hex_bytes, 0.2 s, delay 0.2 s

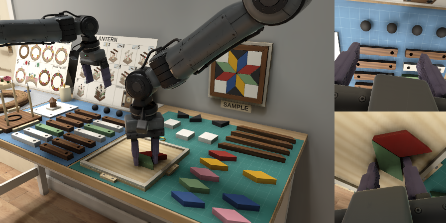R -60 389 678, 0 100 0, 98 0 22, 40. L -264 280 1077, 10 99 13, 79 0 -62, 94. Base. Camera 1219, 0 35 94, 100 1 0

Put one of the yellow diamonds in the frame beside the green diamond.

7FB8037AD800800800930800800800800800800000800800800
